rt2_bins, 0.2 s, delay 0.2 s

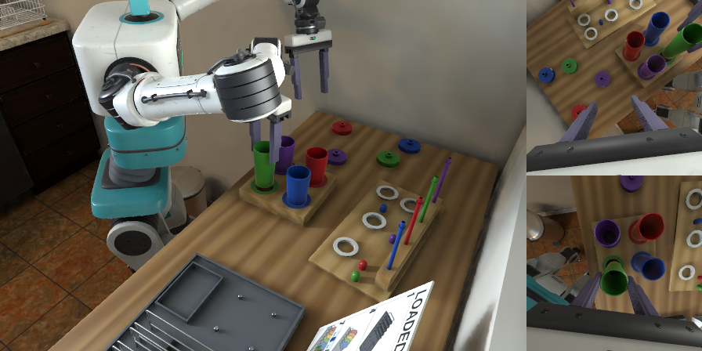R 334 -160 1000, 0 -1 -100, 53 -85 1, 59. L 508 55 1049, 8 -25 -97, -95 -31 0, 80. Base. Camera 194 -978 1578, 13 77 -62, 99 -16 1

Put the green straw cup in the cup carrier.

0 129 129 127 128 128 128 158 128 128 128 128 128 128 96 128 128 128
